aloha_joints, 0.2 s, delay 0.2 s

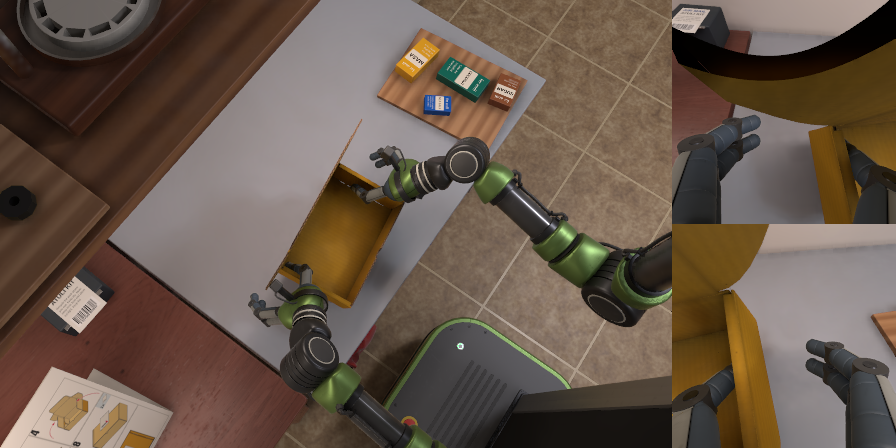R joints 7 -10 109 47 -67 60, 558 -194 864, 72 -3 -70, -1 -100 3, 57, tips 0 -43 146, 12 32 147, -12 31 147. L joints -4 -7 108 45 -63 66, 569 121 872, 72 -3 -69, -6 -100 -2, 71, tips 0 55 144, 12 -34 147, -12 -33 147. Torso joints 637. Base. Camera 330 244 1994, 18 -26 -95, -81 -59 0
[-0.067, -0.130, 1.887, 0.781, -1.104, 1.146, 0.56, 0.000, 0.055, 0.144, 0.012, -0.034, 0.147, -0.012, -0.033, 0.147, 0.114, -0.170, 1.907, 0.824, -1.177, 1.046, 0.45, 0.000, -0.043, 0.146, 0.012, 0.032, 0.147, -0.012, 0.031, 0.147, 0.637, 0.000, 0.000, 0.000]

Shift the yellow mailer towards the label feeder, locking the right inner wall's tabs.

[-0.022, -0.089, 1.873, 0.824, -1.211, 1.100, 0.40, 0.000, 0.029, 0.144, 0.012, -0.036, 0.146, -0.012, -0.036, 0.146, 0.233, -0.142, 1.905, 0.877, -1.328, 1.011, 0.67, 0.000, -0.048, 0.145, 0.012, 0.049, 0.147, -0.012, 0.049, 0.147, 0.637, 0.000, 0.000, 0.000]
